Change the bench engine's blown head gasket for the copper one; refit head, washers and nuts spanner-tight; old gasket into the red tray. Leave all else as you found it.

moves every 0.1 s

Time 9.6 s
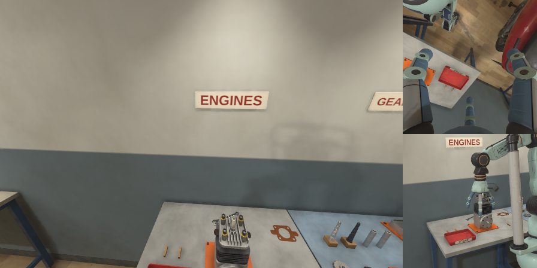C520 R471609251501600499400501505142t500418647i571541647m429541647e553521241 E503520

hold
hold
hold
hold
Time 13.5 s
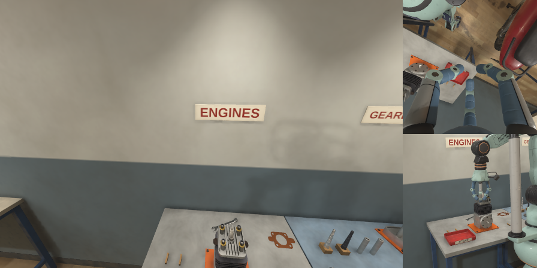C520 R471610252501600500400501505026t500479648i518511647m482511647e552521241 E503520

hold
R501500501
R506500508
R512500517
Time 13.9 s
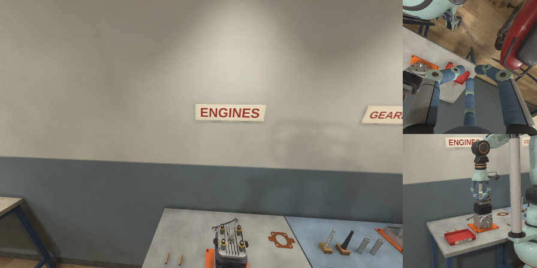C520 R473610255501600499400501505023t500481647i517509647m483509647e553521241 E503520

R518500526500501500500
R523500532500502500500
R527500537501504500500
R530500542501505500500
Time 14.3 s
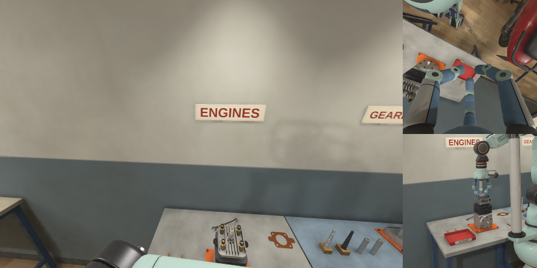C520 R483610269500600499400500510023t500481647i517509647m483509647e559521240 E503520

R532500545501506499500
R532500545501507499500
R532500546501507499500
R532500545501506499500
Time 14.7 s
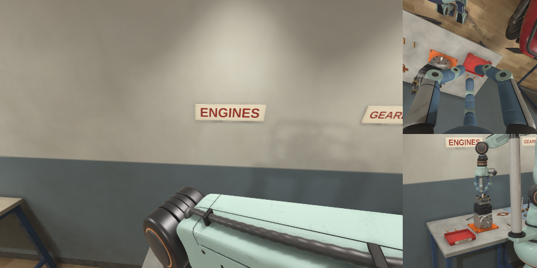C520 R496610288500600499402500519023t500481647i517509647m483509647e560521237 E503520

R532501545501506499500
R532501545501506500500
R532501545501506500500
R531501545502506499500
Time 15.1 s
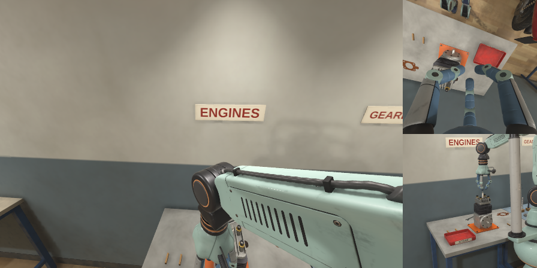C520 R510611308499600499404500528023t500481647i517509647m483509647e557521239 E503520

R531501545501507499500
R531501543501507499500
R529501541501506499500
R526501537501506499500
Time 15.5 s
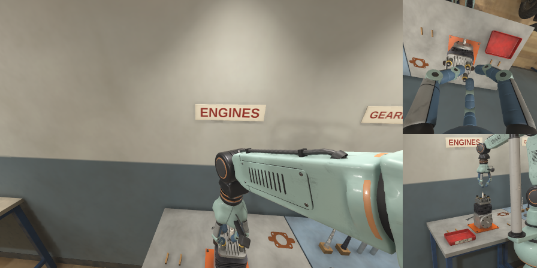C520 R523611326499600499407500537023t500481647i517509647m483509647e553522247 E503520

R523501533
R519501528501502499500
R516501523
R513501518
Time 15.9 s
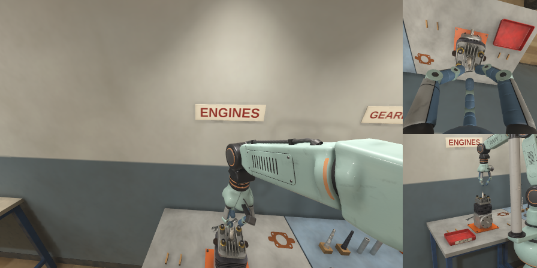C520 R531611337500600500408500540023t500481647i517509647m483509647e551524256 E503520

R508500510
hold
R500500500
hold
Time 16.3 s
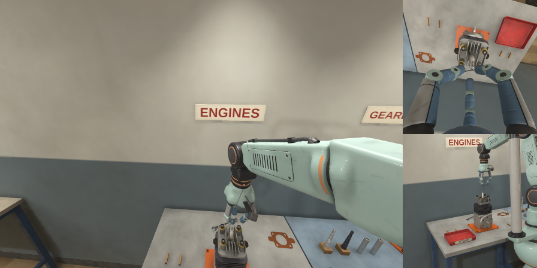C520 R532611339500600500408500540023t500481647i517509647m483509647e551524258 E503520

E499502
E493519
E482548
E470579
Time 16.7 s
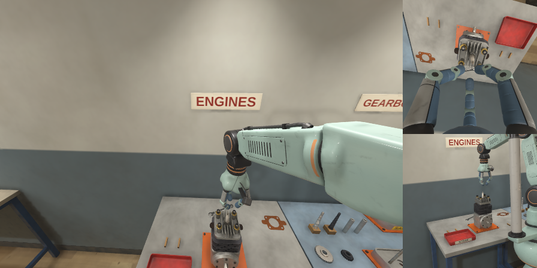C526 R527609340500600500407500536023t500481647i517509647m483509647e550522260 E501526

E463597
E464595
E473571
hold
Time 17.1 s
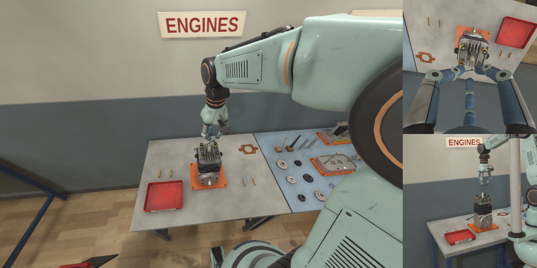C548 R512602344500600500402500522023t500481647i517509647m483509647e545515268 E493548

hold
hold
hold
hold
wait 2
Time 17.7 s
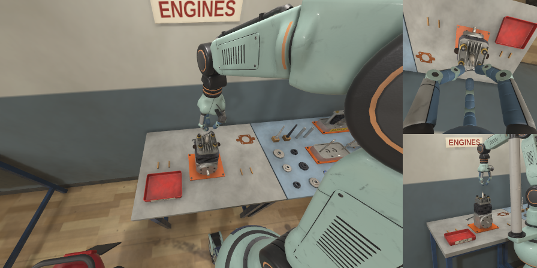C550 R510602345500600500402500521023t500481647i517509647m483509647e545515269 E492550

R493506495
R485512490
R480519487
R480523486
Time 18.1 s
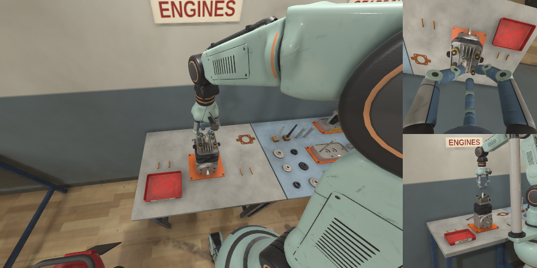C550 R504608341501600500402501521023t500481647i517509647m483509647e544515269 E492550

R485527489499501501500
R491530494
R496528498
R499523499
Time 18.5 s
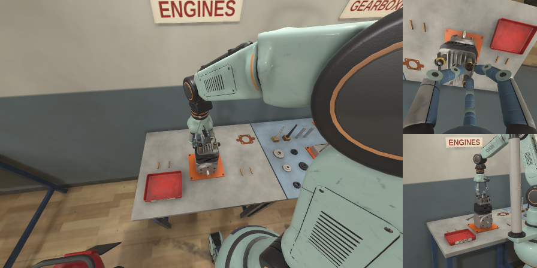C550 R500619338500600499402500522023t500481647i517509647m483509647e541516273 E492550

R501517500
R501513500
R500507500
hold
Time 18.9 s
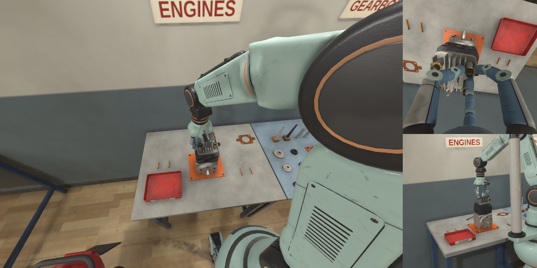C550 R500624338500600499402500522023t500481647i517509647m483509647e539517275 E492550

R500500500
hold
R499500500
R493499502
R489499505
R496499511
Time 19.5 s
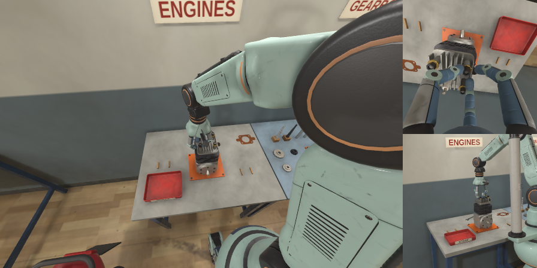C550 R498624339500600499402500522025t500477648i517509647m483509647e538518276 E492550

R507500514t500506498
R517500504t500510496
R521500489t500505498
R514500481t500499500
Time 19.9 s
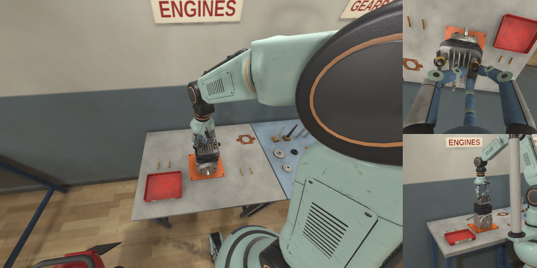C550 R503624340499600499402499522023t500485645i515519648m484509647e540517275 E492550

R503500480t500496502i502484498
R488499485i498481495
R477500493i499494499
R479501505i499503501m508503498
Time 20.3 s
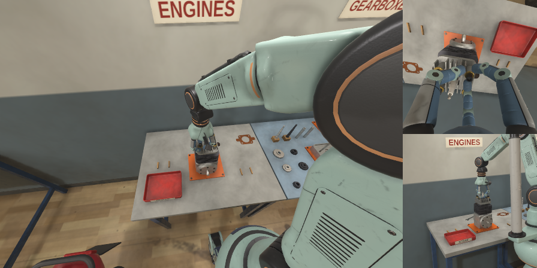C550 R499624335500600500402500522024t500481647i516502645m477508648e540516273 E492550

R489501515i500506502m515504496
R503500521i500505501m505501499
R511500521t500506497m499499500
R517500507t500511495m495498501
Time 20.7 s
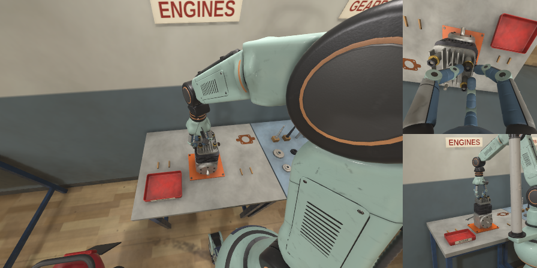C550 R498624341500600499402500522022t500478648i516508647m488511646e538518278 E492550

R520500489t500504498
R514499480t500499501
R502500480i502485498
R487500486t500497502i499482496
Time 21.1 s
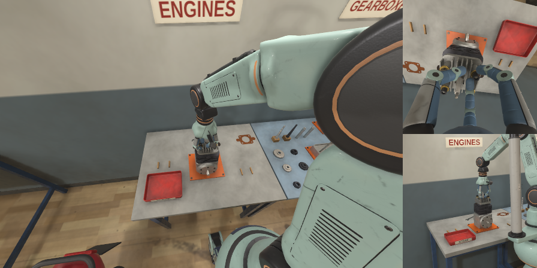C550 R504624336499600500402499522022t500483646i518510647m483509646e541516273 E492550

R476500493t500498501i499496499
R479501505t500499500i499504500m507505499
R490501516m516509498
R503500521i500505501m507503499
